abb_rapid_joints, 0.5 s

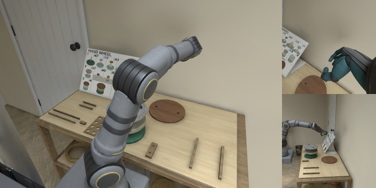R joints 45 17 33 82 39 47 -34, 585 -29 358, 19 43 -88, 97 8 25, 13, tips 14 21 91, 14 57 92, 5 36 62. Torso joints 510. Base. Camera -190 -218 701, 77 33 -55, 41 -91 2
MoveAbsJ [44.7,16.7,32.6,82.0,38.8,46.5,-34.0], vmax, fine, tool0;
g_MoveTo 13.0;
Set_thumb [14.4,21.2,90.8];
Set_index [14.2,57.4,91.7];
Set_middle [5.2,36.2,62.2];
Set_torso [509.7];
Set_base [0.0,0.0,0.0];

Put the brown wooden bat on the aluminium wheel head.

MoveAbsJ [29.0,45.3,13.2,68.6,49.3,41.8,-70.7], vmax, fine, tool0;
g_MoveTo 13.1;
Set_thumb [14.9,21.3,90.8];
Set_index [14.8,57.8,91.8];
Set_middle [5.2,36.2,62.4];
Set_base [0.0,-0.1,0.0];
